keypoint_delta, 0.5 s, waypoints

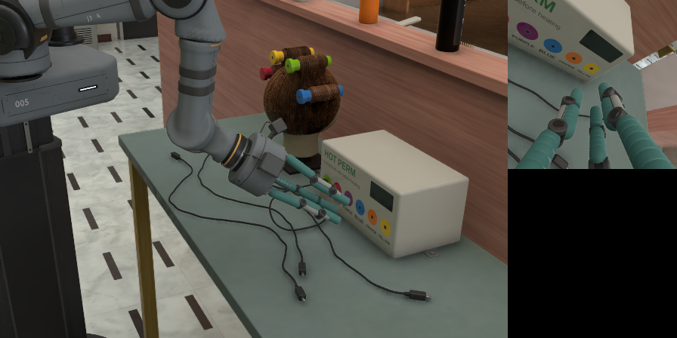R 147 554 1032, 84 53 3, 53 -85 1, 28. Base. Camera 659, 0 42 91, 100 0 0

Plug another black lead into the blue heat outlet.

R567544419495501452494501439 B500500500
